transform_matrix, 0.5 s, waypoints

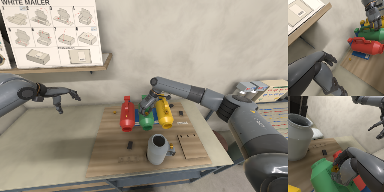R 558 -65 193, -1 -1 -100, -43 90 0, 16, tips 16 31 122, 25 64 124, 6 64 124, -13 40 64. L 539 364 337, 0 0 -100, -91 42 0, 87, tips 17 5 123, 28 -98 125, 6 -99 125, -17 -99 121. Base. Head -5 41. Camera 135 -8 724, 75 -6 -66, -9 -100 0
right matrix: -0.904 -0.427 -0.010 0.558 -0.427 0.904 -0.010 -0.065 0.013 -0.005 -1.000 0.193; gripper: 0.016; thumb: 0.016 0.031 0.122; index: 0.025 0.064 0.124; middle: 0.006 0.064 0.124; ring: -0.013 0.040 0.064
left matrix: -0.425 -0.905 0.003 0.539 -0.905 0.425 0.005 0.364 -0.006 -0.001 -1.000 0.337; gripper: 0.087; thumb: 0.017 0.005 0.123; index: 0.028 -0.098 0.125; middle: 0.006 -0.099 0.125; ring: -0.017 -0.099 0.121
base: 0.000 0.000 0.000
head: -0.086 0.721

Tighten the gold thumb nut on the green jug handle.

right matrix: -0.904 0.428 -0.012 0.556 0.428 0.904 0.002 -0.064 0.011 -0.004 -1.000 0.193; gripper: 0.001; thumb: 0.019 0.052 0.115; index: 0.024 0.053 0.120; middle: 0.006 0.053 0.120; ring: -0.013 0.040 0.061
left matrix: -0.425 -0.905 0.004 0.539 -0.905 0.425 0.005 0.364 -0.006 -0.002 -1.000 0.337; thumb: 0.017 0.006 0.124; index: 0.028 -0.099 0.125; middle: 0.006 -0.098 0.125
head: -0.085 0.721
